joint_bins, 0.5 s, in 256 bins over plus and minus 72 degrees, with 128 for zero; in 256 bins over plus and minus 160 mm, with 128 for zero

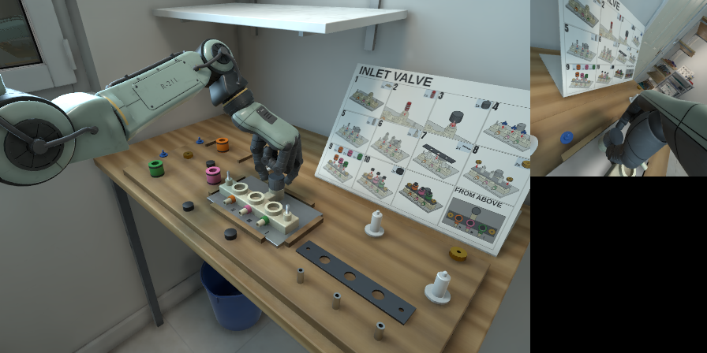R joints 40 17 82 -36 -90 75, 424 -435 85, 0 0 -100, -46 -89 0, 20, tips 20 29 149, 20 82 149, 8 53 77, -14 51 67. Torso joints 782. Base. Camera -176 -351 448, 85 -8 -52, -11 -99 -2

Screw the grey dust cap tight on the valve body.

140 114 147 157 160 57 56 128 125 128 128 131 128 128 128 135 128 126 134 128 128 128 128
